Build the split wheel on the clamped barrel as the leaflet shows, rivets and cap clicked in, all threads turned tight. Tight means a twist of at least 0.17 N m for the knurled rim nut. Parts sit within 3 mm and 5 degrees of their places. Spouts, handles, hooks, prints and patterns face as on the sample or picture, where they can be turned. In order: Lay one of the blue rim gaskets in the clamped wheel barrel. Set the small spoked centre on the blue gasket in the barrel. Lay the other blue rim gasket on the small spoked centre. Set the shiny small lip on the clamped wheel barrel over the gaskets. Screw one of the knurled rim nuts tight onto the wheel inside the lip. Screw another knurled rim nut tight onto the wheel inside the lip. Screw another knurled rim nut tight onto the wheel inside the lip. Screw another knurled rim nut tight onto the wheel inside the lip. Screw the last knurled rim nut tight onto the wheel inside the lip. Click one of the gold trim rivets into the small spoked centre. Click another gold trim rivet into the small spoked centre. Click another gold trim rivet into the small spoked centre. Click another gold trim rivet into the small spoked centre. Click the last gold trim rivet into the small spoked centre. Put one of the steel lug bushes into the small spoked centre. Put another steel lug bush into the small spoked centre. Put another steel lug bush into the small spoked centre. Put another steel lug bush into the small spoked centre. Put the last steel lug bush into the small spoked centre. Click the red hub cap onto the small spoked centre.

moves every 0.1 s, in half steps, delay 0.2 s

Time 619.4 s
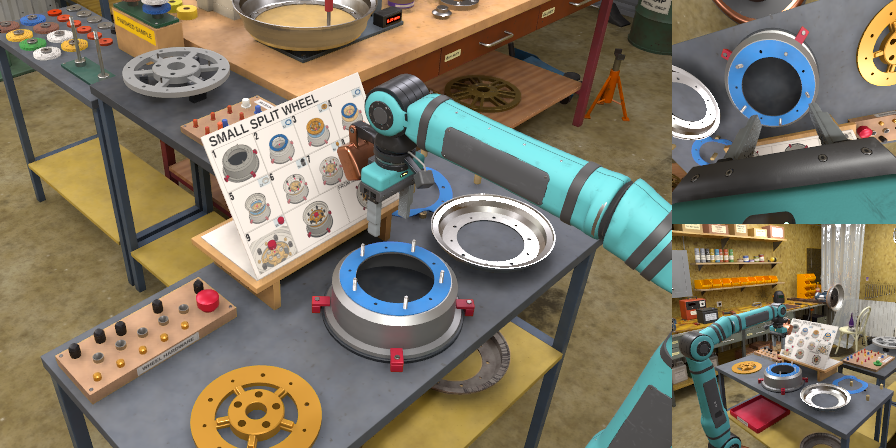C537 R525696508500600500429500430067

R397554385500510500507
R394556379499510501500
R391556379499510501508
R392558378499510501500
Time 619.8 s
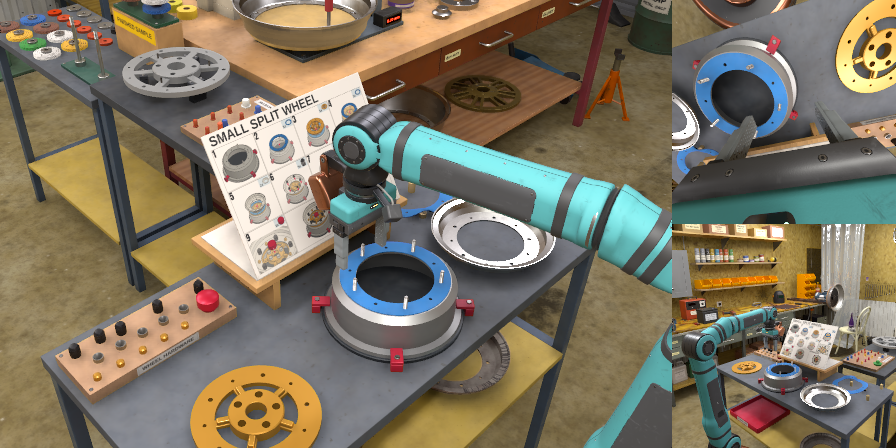C537 R510704492501600501426501433082

R392560380499510502507
R393562379499510502500
R397568382499510502507
R403578390499510502500
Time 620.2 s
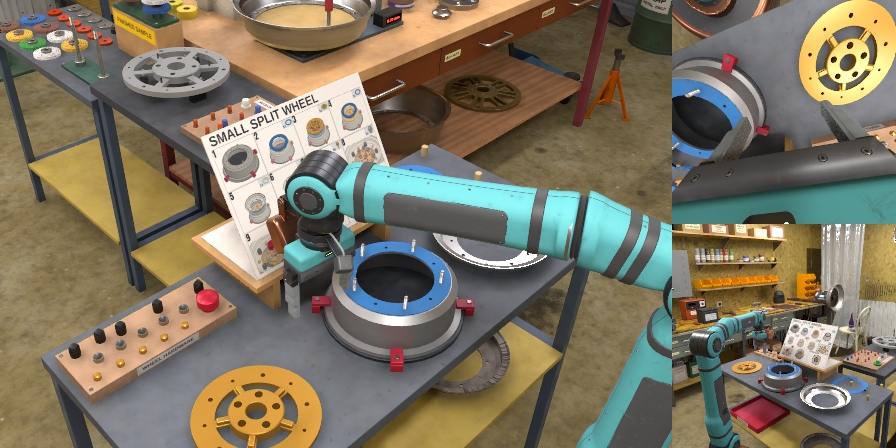C537 R493714472501600501422501437097

R415588404499510502505
R432598421499510502500
R448604439499508502500
R467598460499506502500
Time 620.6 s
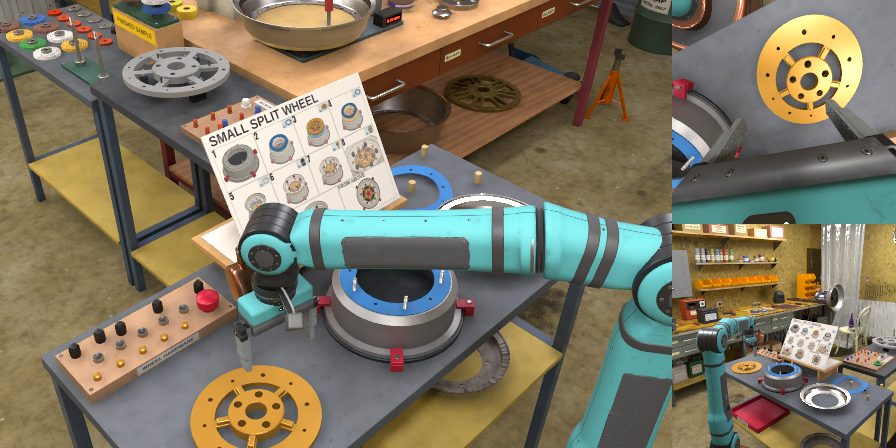C537 R479725457501600501419501441109

R482582478
R493552488
hold
R501506498
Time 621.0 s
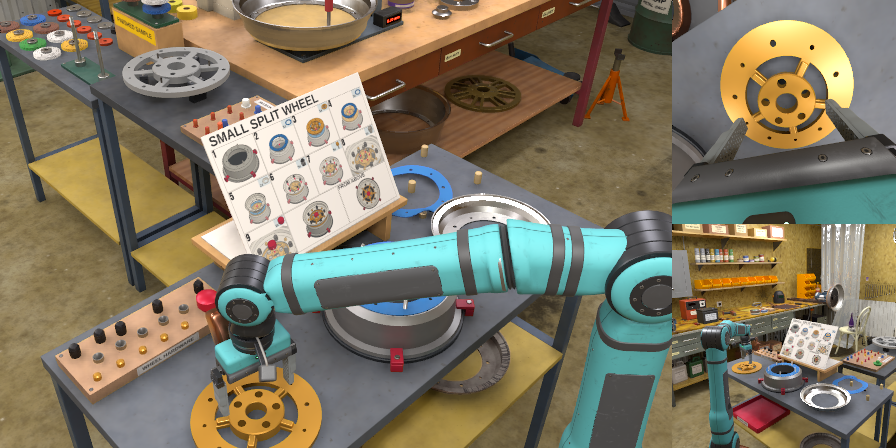C537 R471741449501600500417501444109

hold
hold
hold
hold
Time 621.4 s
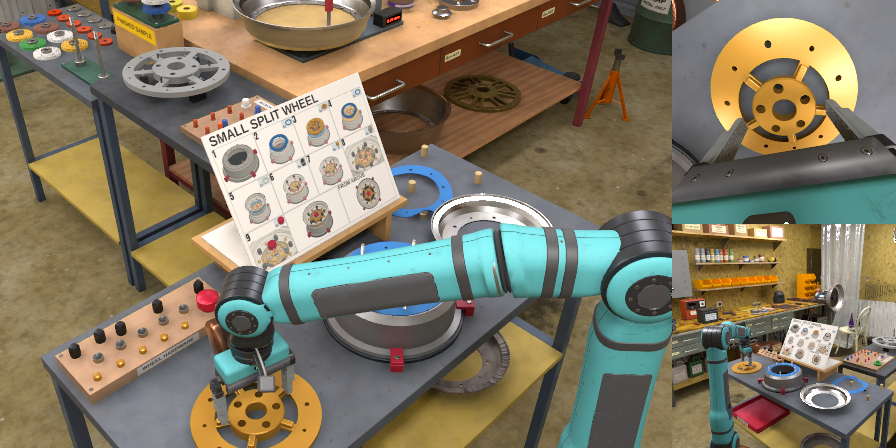C537 R471744449500600500417500444109

R504496501
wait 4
R501508498
R502520497
R502532497
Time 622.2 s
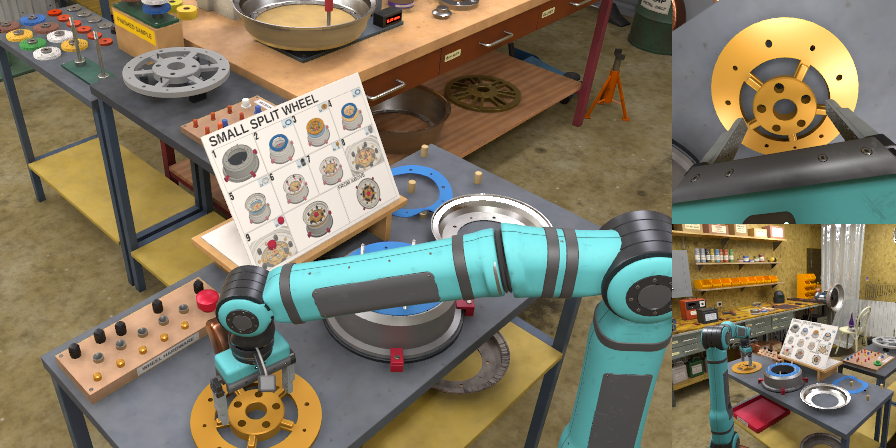C537 R471744449500600500417500444109

R503534495
R502524497
hold
hold
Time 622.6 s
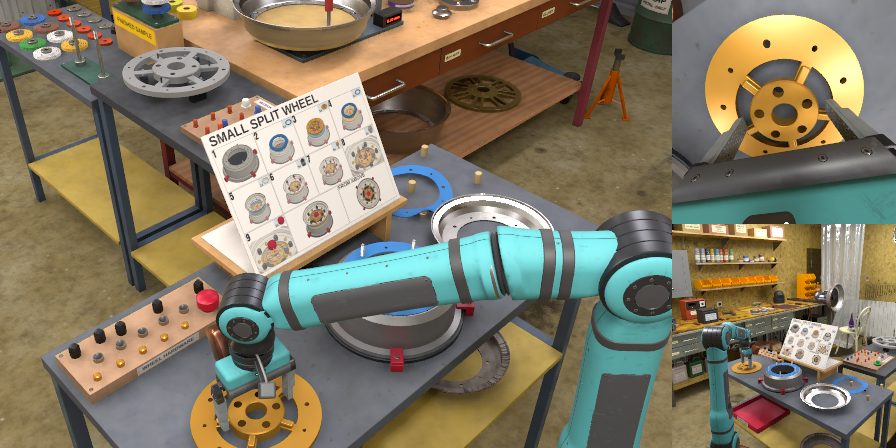C537 R471749448500600500417500444109

R503498499
R503498499500500500465
hold
hold
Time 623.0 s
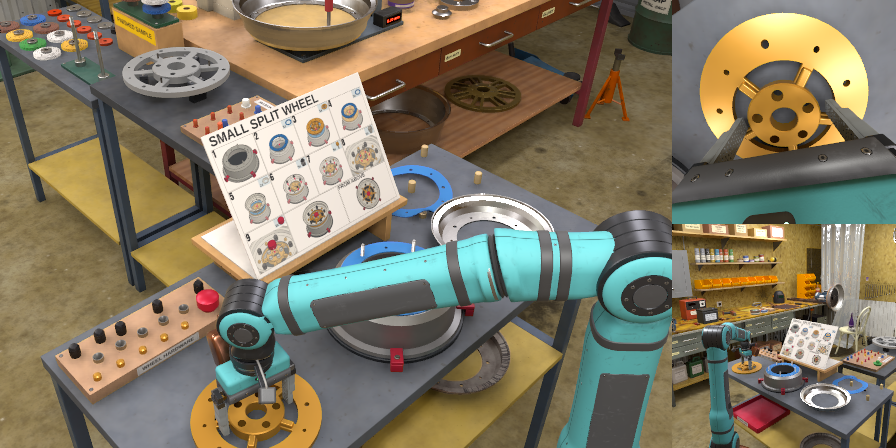C537 R471750448500600500417500444099

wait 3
R503486499
R503472499
R503448502
R507422504
R512396511501504503500
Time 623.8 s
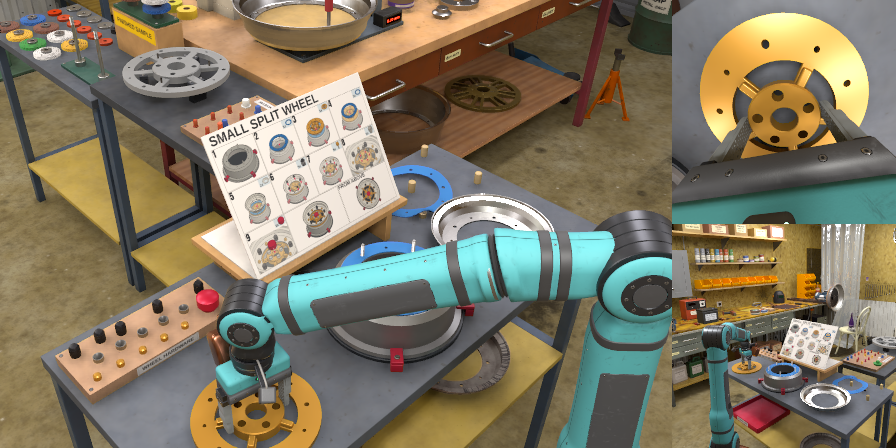C537 R471750448500600500417500444094

R521374519501508503500
R532368531501512503500
R542376542500514500500
R555396555500516500500
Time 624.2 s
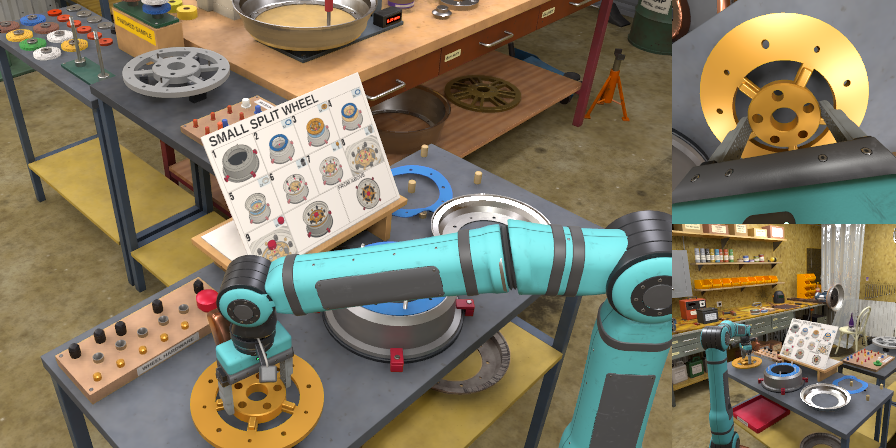C537 R473735450500600500416500446094

R564412568500516500500
R577430580500518500500
R585444591500518500500
R593462599502520501500
